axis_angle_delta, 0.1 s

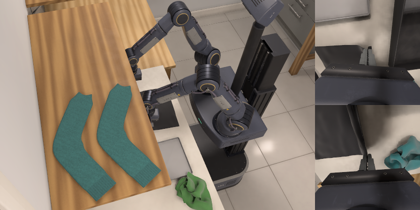R 495 -204 64, 7 8 -99, 100 -6 7, 2. L 478 36 42, 7 -1 -100, 98 -21 7, 3. Base. Camera 724 866 1466, -20 -54 -82, -95 30 3

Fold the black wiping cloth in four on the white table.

right position: -1.7 0.2 1.1; rotation: 0.01 -0.97 -0.25 2.0; gripper: 0.0
left position: -0.9 0.1 0.6; rotation: -0.24 -0.97 0.00 2.0; gripper: 0.5
